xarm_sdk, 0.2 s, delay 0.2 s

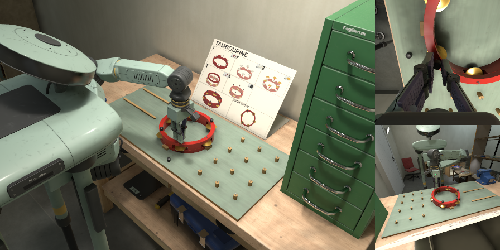R 548 -37 91, 1 0 -100, 100 1 1, 12. Base. Camera -160 -754 929, 57 55 -62, 70 -71 1
arm.set_servo_cartesian([547.6, -37.2, 91.0, 179.7, 0.0, 90.5])
arm.set_gripper_position(85)
base.move(0.0, 0.0, 0.0)

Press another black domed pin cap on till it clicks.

arm.set_servo_cartesian([548.2, -37.5, 87.1, 179.7, 0.0, 90.5])
arm.set_gripper_position(1)
base.move(-0.1, 0.0, 0.0)
